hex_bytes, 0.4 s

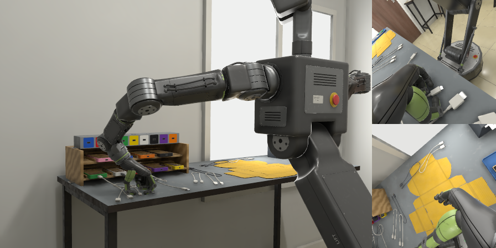R 461 33 1801, -72 42 -55, -5 77 64, 96, tips 15 -12 123, 21 106 124, 4 106 125, -13 107 122, -28 104 102. L -157 308 1227, 2 100 -9, -97 0 -25, 12, tips 17 -28 106, 18 -65 107, 7 -43 74, -10 -40 66, -22 -39 60. Base. Camera 303, 0 5 100, 100 -1 0

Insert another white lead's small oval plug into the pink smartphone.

8008008008008008000008008008008008008008008008008008008008008008008027FC7F6800800800F618037D180180C8677FE800800800800800800800800800800800800
